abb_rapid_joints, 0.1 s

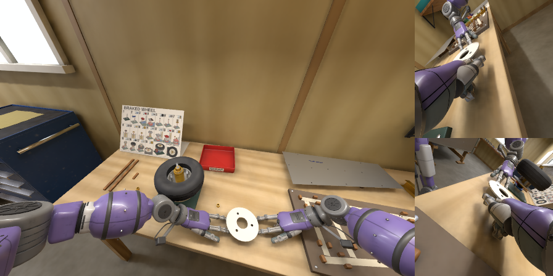R joints 36 60 -47 81 114 -58 -98, 366 -281 797, 4 13 -99, 7 99 14, 0, tips 55 104 74, 26 143 98, 5 40 64, -18 145 97. L joints 71 39 -99 94 94 -25 -50, 370 17 797, 3 -14 -99, -5 99 -14, 0, tips 55 -104 74, 27 -143 97, 6 -40 64, -18 -145 98. Torso joints 500. Base. Head 0 34. Camera 134 0 1412, 83 0 -56, 0 -100 0
T_ROB_R: MoveAbsJ [36.3,59.6,-47.2,80.8,114.0,-58.1,-97.7], vmax, fine, tool0;
T_ROB_R: g_MoveTo 0.0;
T_ROB_R: Set_thumb [55.3,104.0,74.1];
T_ROB_R: Set_index [26.5,142.6,98.4];
T_ROB_R: Set_middle [5.1,40.1,63.7];
T_ROB_R: Set_ring [-17.5,144.8,97.4];
T_ROB_L: MoveAbsJ [71.3,38.8,-98.8,94.1,93.5,-24.7,-49.8], vmax, fine, tool0;
T_ROB_L: g_MoveTo 0.0;
T_ROB_L: Set_thumb [55.3,-104.2,74.2];
T_ROB_L: Set_index [26.7,-143.3,96.7];
T_ROB_L: Set_middle [5.5,-40.1,63.8];
T_ROB_L: Set_ring [-17.6,-144.6,97.6];
Set_torso [499.8];
Set_base [0.0,0.0,0.0];
Set_head [0.1,34.4];

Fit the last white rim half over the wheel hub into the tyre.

T_ROB_R: MoveAbsJ [36.3,59.5,-47.2,81.2,113.8,-57.8,-97.3], vmax, fine, tool0;
T_ROB_R: Set_thumb [56.2,104.1,74.0];
T_ROB_R: Set_index [26.7,144.4,96.0];
T_ROB_R: Set_middle [5.1,40.1,63.6];
T_ROB_R: Set_ring [-17.3,144.8,98.1];
T_ROB_L: MoveAbsJ [71.4,38.3,-98.9,94.0,92.9,-24.6,-49.0], vmax, fine, tool0;
T_ROB_L: Set_thumb [54.8,-103.9,74.2];
T_ROB_L: Set_index [26.8,-143.3,96.7];
T_ROB_L: Set_middle [5.5,-40.2,63.7];
T_ROB_L: Set_ring [-17.6,-144.3,97.8];
Set_base [-0.1,0.0,0.0];
